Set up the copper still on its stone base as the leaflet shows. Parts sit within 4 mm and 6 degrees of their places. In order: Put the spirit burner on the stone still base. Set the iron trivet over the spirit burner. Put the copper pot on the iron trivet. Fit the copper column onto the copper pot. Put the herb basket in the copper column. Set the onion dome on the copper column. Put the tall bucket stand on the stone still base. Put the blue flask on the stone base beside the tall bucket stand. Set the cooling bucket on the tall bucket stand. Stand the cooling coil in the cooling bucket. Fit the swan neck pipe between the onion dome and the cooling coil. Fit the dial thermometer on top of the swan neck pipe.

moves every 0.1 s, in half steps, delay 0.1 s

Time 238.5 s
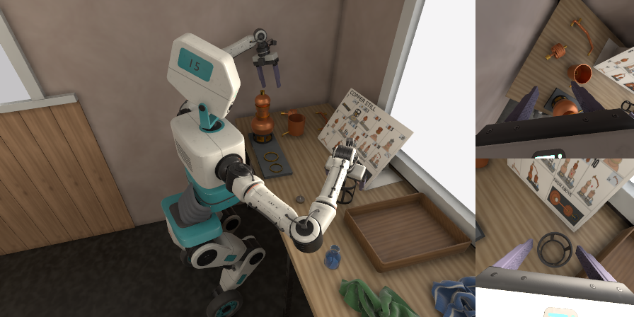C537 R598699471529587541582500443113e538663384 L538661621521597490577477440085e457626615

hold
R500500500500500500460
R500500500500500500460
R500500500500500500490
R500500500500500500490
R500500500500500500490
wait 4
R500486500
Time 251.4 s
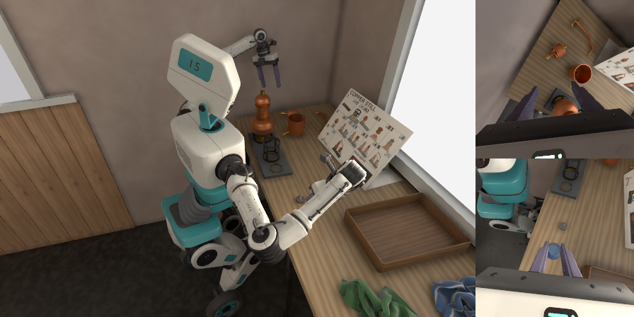C537 R554685444476586545592506538029e513654372 L538661621521597490577477440085e457626615

R469488618504480501500
R469490616504482499500
R469492616504484499500
R469492616504486499500
R468492614501488498500
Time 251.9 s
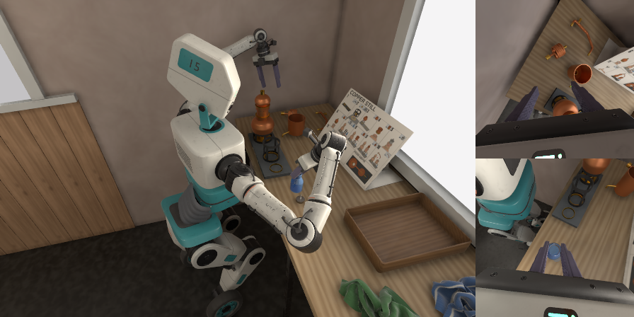C537 R545683475469585542585504553029e542664387 L538661621521597490577477440085e457626615

R466494613501488498500e596518603
R464498613503488497500
R464502613503490497500
R465508611501490498500
R469516595501492498500
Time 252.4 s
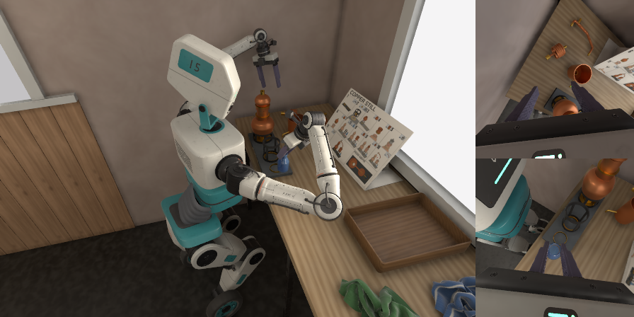C537 R535683506467586539578502562029e564667418 L538661621521597490577477440085e457626615

R476524575501496498500
R487530543
R496532518
R501530502
R500526500
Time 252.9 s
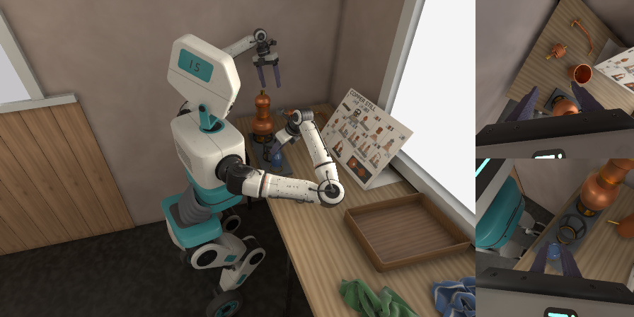C537 R531690517468586539577500564029e566670427 L538661621521597490577477440085e457626615

R500514500
hold
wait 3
R502502499
R502506499499500498500
R502510499
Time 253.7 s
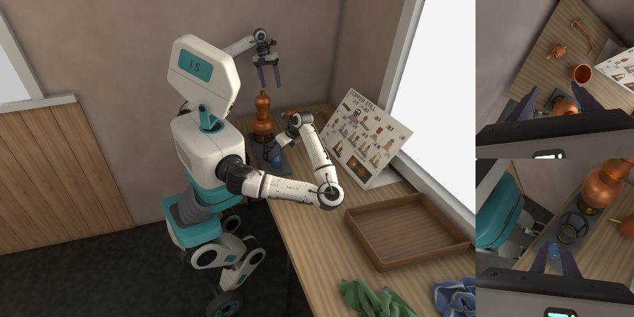C537 R532693517468586539577500564029e566671426 L538661621521597489577477440085e457626615

R500510500
R500508500
R500508500
R500510500
R500510500
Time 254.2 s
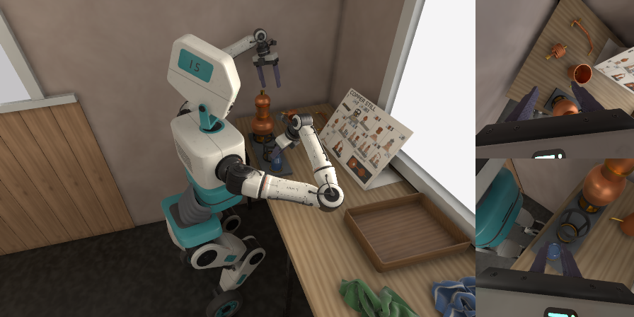C537 R532695517468587538577500564029e566673426 L538661621521597489577477440085e457626615

R500506500
hold
hold
R500500500
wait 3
R500500500500500500514
hold
hold
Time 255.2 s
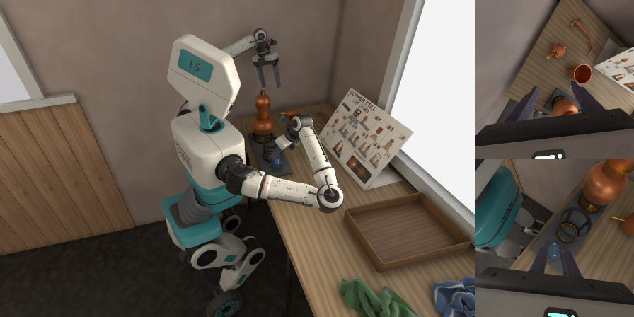C537 R532696517468587539577500564034e566673426 L538661621521597489577477440085e457626615

hold
R501496498
R506486492
R511474489
R515462488500502500500
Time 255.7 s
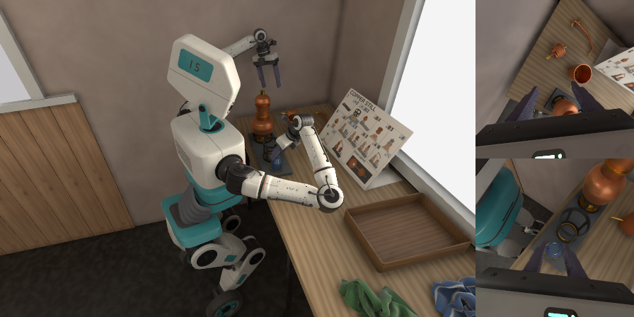C537 R533693515468587539577500563043e566672425 L538661621521597490577477440085e457626615

R523456500498508501540
R534462534497522503540
R541472570495536503540
R550480596495548503540
R554486610495552503540
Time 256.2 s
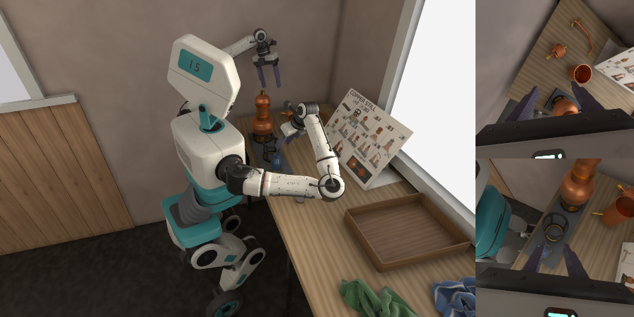C537 R543684528476587542591504542068e568665436 L538661621521597490577477440085e457626615

R553492614495554503540
R554496618496554501537
R552498619498552499500e491464591
R550502619499552496500e483462593
R548504620500552494500e475466600
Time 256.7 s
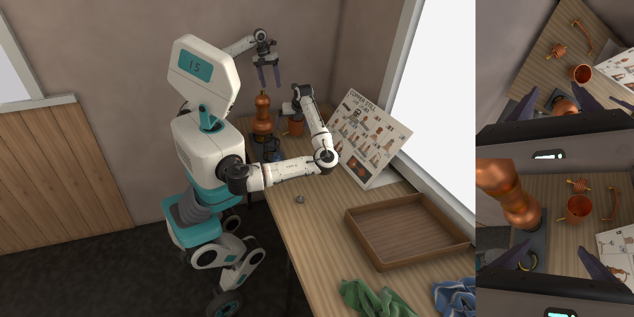C537 R556683559497589545600507494123e567655462 L538661621521597490577477440085e457626615

R543508617500554492500e465472602
R537512610504556491500e458476600
R530516598508554490500e457482586
R522518575508542490500
R515518550506526492500
